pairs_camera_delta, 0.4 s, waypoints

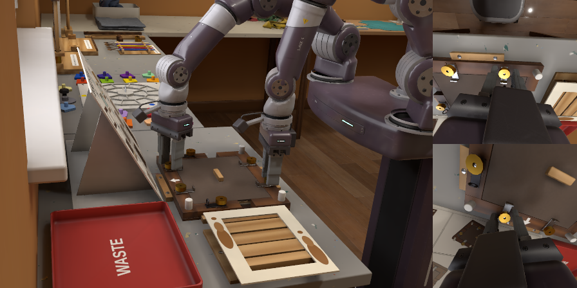R -112 41 1235, -6 93 37, 75 29 -60, 33. L 127 75 1191, -6 93 37, 16 37 -91, 33. Base. Camera 549, 6 -93 -37

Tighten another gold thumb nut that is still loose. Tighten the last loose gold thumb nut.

R: position x=+0 y=-1 z=+0 rotation rx=+0.9 ry=-13.4 rz=-5.4 | L: position x=-1 y=-1 z=-1 rotation rx=+0.9 ry=-12.9 rz=-5.2 | base forward=+0 left=+0 turn_left=+0.0
